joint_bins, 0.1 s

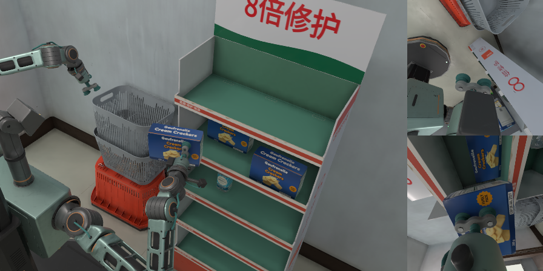R joints 125 103 114 127 51 -10 24, 407 -440 1042, 94 34 0, 0 -1 -100, 0. L joints 159 20 48 88 47 -58 32, 525 120 1002, 24 -33 -91, 60 -69 40, 40. Torso joints 353. Camera -457 -984 1991, 66 37 -65, 52 -85 5

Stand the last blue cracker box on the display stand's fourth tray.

127 129 127 123 129 130 123 0 128 128 128 128 128 128 128 255 128
